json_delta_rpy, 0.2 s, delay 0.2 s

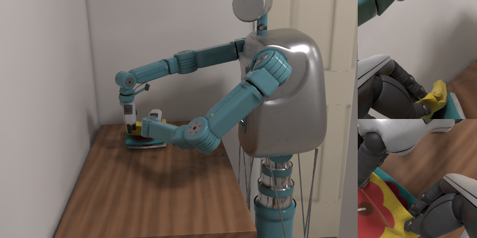R 595 -99 97, 7 -63 -77, -6 77 -64, 1, tips 16 35 125, 22 51 125, 5 52 125. L 488 -107 97, 4 -68 -73, -5 73 -68, 2, tips 14 -31 124, 21 -48 125, 4 -49 126. Base. Camera 273 1538 683, 7 -95 -32, -100 -6 -3

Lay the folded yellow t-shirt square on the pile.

{"right": {"position": {"x": -0.1, "y": 2.7, "z": -8.5}, "rotation": {"roll": 0.3, "pitch": 0.2, "yaw": 0.0}, "grip": 0.00}, "left": {"position": {"x": 0.1, "y": 2.6, "z": -7.4}, "grip": 0.00}}
